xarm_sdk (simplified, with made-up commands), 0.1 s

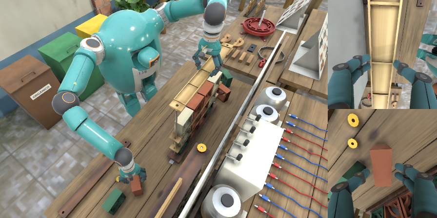R 518 -427 109, 9 -1 -100, 47 88 3, 56, tips 0 -37 146, 12 36 147, -12 36 147. L 492 51 498, 3 0 -100, -98 -21 -3, 48, tips 0 32 145, 12 -33 146, -12 -33 147. Base. Camera 839 -498 1049, -46 40 -80, 68 73 -3
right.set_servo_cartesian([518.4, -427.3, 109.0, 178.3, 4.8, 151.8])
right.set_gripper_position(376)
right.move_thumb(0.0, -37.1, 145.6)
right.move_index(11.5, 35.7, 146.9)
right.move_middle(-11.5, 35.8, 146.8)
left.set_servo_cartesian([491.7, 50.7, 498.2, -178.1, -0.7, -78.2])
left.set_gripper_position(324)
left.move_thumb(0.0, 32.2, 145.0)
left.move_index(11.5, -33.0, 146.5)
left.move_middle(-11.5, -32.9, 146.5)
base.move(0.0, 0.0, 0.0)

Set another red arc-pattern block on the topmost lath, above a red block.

right.set_servo_cartesian([519.1, -427.7, 100.6, 178.3, 4.9, 151.8])
right.set_gripper_position(377)
right.move_thumb(0.0, -36.9, 145.7)
right.move_index(11.5, 36.1, 146.9)
right.move_middle(-11.5, 35.9, 147.0)
left.set_servo_cartesian([490.9, 50.6, 487.7, -178.1, -0.7, -78.1])
left.set_gripper_position(225)
left.move_thumb(0.0, 8.6, 138.1)
left.move_index(11.5, -14.2, 142.4)
left.move_middle(-11.5, -14.1, 142.5)
base.move(0.1, -0.2, 0.0)
